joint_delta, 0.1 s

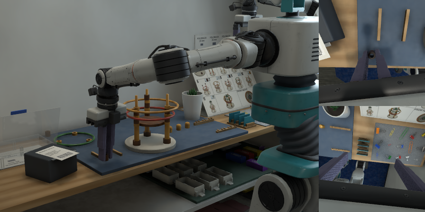R joints 117 46 -94 100 -69 102 -124, 435 -220 304, 0 0 -100, 0 -100 0, 128. L joints 104 97 -119 100 -96 71 -166, 345 558 46, 9 2 -100, 18 -98 0, 19. Torso joints 388. Base. Camera -804 1261 552, 75 -61 -25, -63 -78 0

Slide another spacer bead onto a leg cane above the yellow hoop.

L513501544536502560521481 B500500500
